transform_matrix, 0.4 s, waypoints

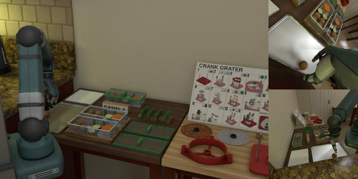R 199 387 86, -40 31 -86, 37 -81 -46, 32, tips 15 14 125, 15 79 125, 6 44 74. Base. Camera -136 -1217 797, 43 82 -38, 89 -46 -1
matrix: 0.841 0.367 -0.397 0.199 0.500 -0.807 0.315 0.387 -0.204 -0.463 -0.862 0.086; gripper: 0.032; thumb: 0.015 0.014 0.125; index: 0.015 0.079 0.125; middle: 0.006 0.044 0.074
base: 0.000 0.000 0.000

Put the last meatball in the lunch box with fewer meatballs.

matrix: 0.886 0.308 -0.348 0.196 0.424 -0.842 0.334 0.392 -0.190 -0.443 -0.876 0.061; thumb: 0.016 0.014 0.125; middle: 0.006 0.043 0.074
